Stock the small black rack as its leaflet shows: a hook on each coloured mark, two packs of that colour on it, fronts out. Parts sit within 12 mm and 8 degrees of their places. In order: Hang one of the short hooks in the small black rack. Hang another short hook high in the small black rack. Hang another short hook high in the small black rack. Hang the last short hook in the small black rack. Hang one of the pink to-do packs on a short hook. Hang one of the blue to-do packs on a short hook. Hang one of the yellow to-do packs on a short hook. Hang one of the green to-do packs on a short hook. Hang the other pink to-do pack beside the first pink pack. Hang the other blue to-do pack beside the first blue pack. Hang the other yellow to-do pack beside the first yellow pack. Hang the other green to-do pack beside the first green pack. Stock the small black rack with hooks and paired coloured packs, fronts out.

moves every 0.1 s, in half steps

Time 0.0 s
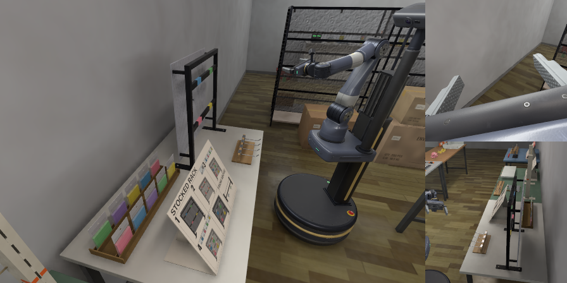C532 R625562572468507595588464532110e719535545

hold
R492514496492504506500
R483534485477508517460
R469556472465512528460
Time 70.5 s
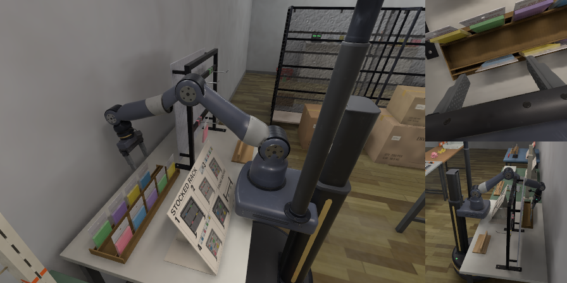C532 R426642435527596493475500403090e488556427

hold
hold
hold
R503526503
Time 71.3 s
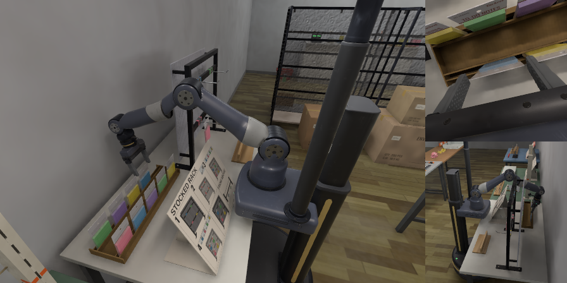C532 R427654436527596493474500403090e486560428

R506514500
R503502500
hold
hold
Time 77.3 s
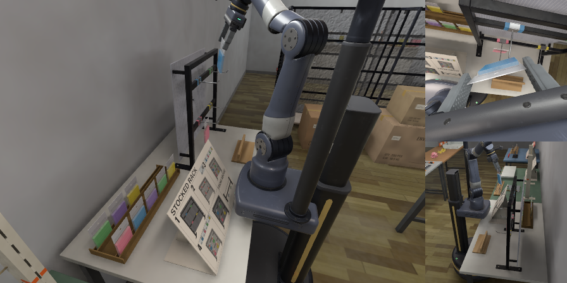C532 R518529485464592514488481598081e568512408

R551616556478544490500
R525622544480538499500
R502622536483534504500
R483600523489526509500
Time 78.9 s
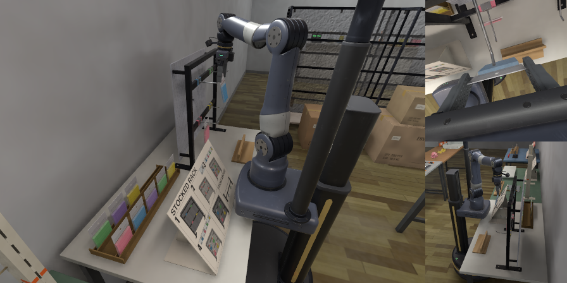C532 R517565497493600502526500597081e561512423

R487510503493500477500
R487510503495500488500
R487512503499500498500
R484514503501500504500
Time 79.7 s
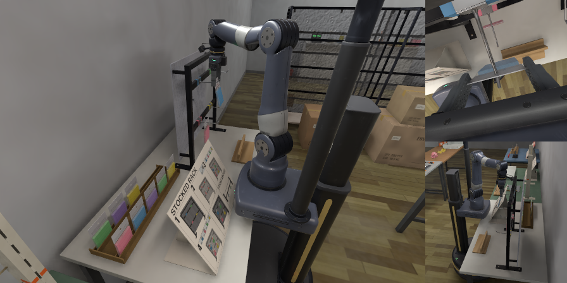C532 R510571499496600501526500597081e557513428

R478504505508500528500
R474500507509500529500
R468498509507500523500
R464500510505500515500
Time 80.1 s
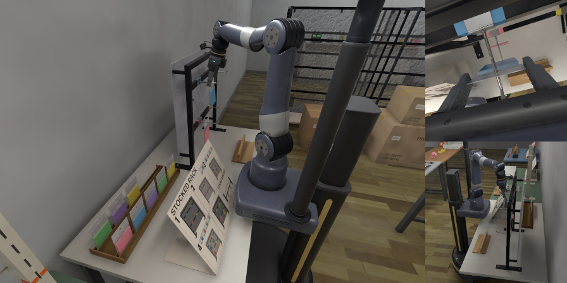C532 R504571501479597506526500597081e560513425

R461502513503500510500
R464502510502500509500
R477500507501500507500
hold
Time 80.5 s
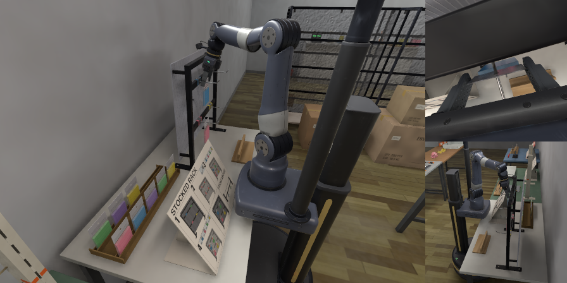C532 R498572502473596507526500597081e558513427

hold
hold
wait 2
R500500497
hold
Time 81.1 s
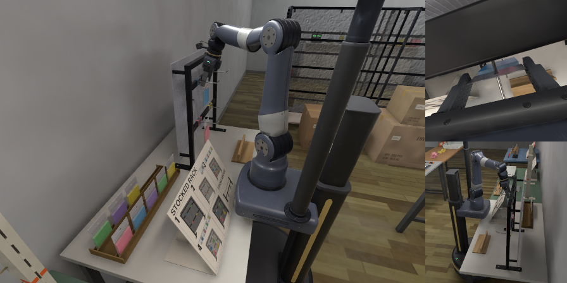C532 R498572502473596507526500597081e558513427

hold
R500500500
hold
R500500500502500499518
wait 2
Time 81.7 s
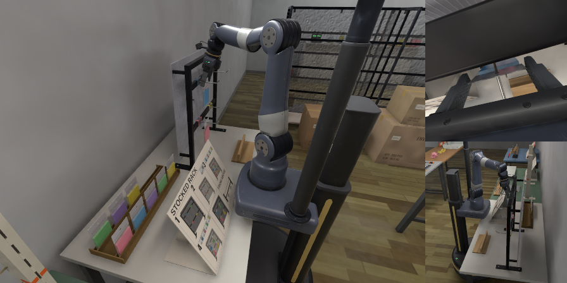C532 R498572502474596508526499597085e558513427

hold
hold
hold
hold
hold
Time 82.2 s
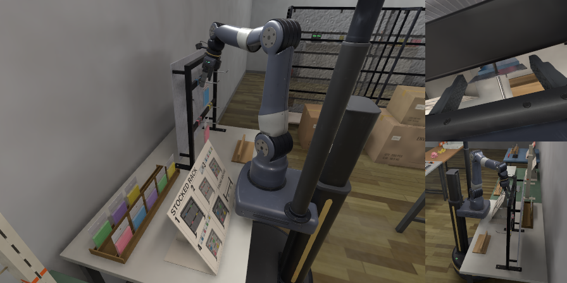C532 R498572502474596508526499597099e558513427

R517480496
R533456490500496500500
R541434480506482500500
R536420472513466500491
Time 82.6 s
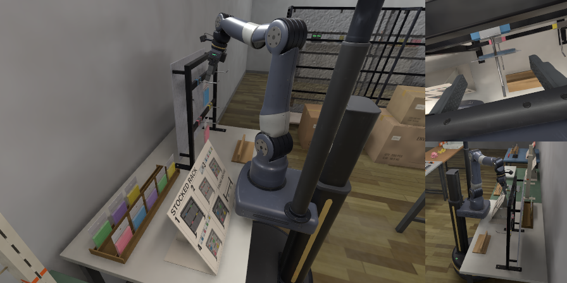C532 R504561499473596508517496598098e561512423

R512412456517452501500
R483412441518442503500
R458422430518436503500
R446440425514436501500
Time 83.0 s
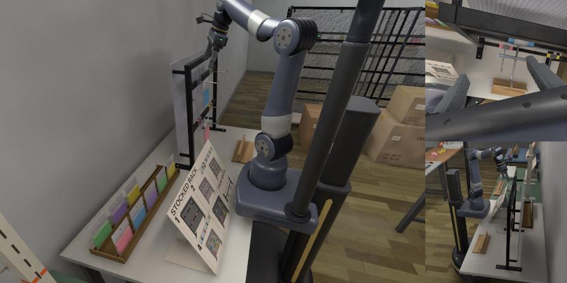C532 R500544486467594508474483595090e565512416

R436460423507436499500
R433478423506434498500
R432500427503434495500
R433516428501434492500
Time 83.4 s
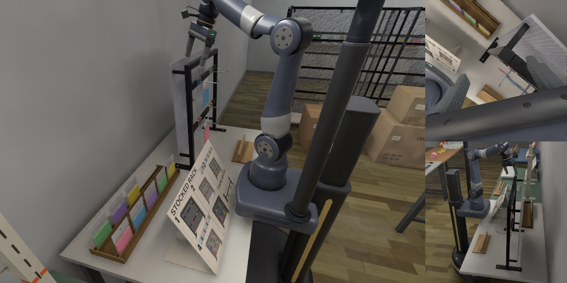C532 R486540469470595496431481570090e563512417

R434536433497434487500
R437552439495436485500
R440570446493438482500
R447584451492438481500
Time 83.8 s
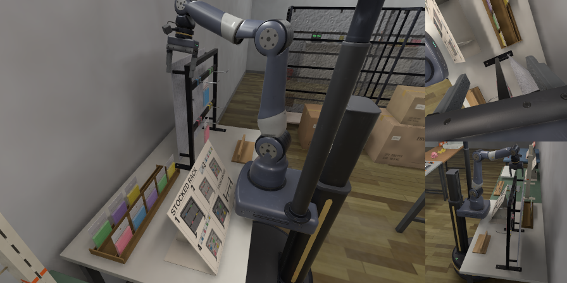C532 R473553456487598482405493530090e552513423

R454596458492438481500
R459606464490438479500
R465612472489438478500
R470618481487440479500
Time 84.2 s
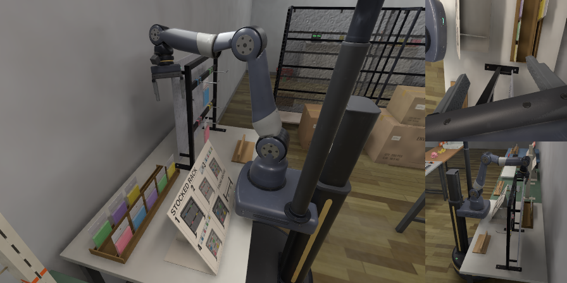C532 R464576449514596475402510483090e535518429

R475624490484440482500
R480624496483440483500
R483624502483440486500
R482624507481440487500
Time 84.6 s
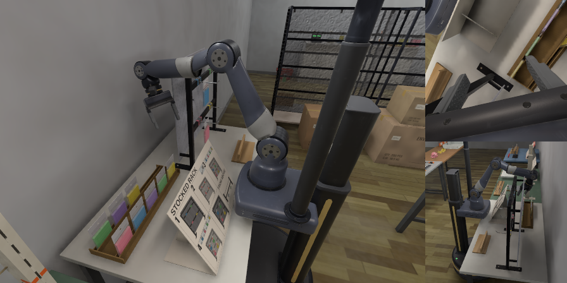C532 R459604448537589475421516441090e516529434

R481626514478440490500
R480626520477440491500
R479624521475440492500
R479618521475444492500
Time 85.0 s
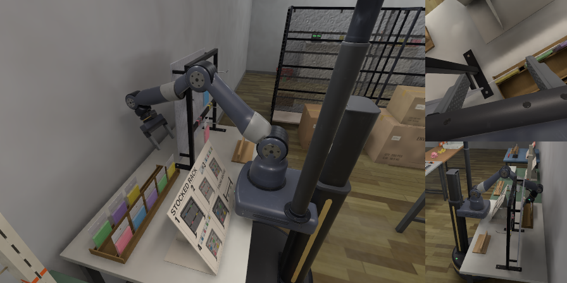C532 R454631452554581480456507410090e497547439

R483596520481456493500
R489570515488468495500
R495534507493484498500
R501508502
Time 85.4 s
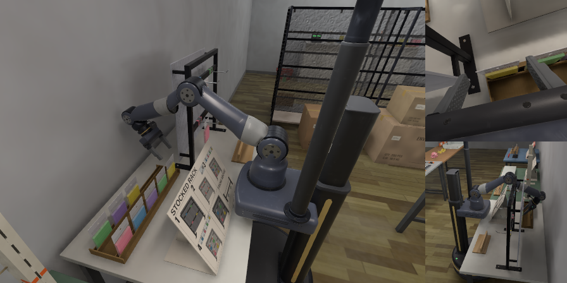C532 R451643455561578484474500403090e488562440

R503498500
hold
R503504500
R513524497500498500500
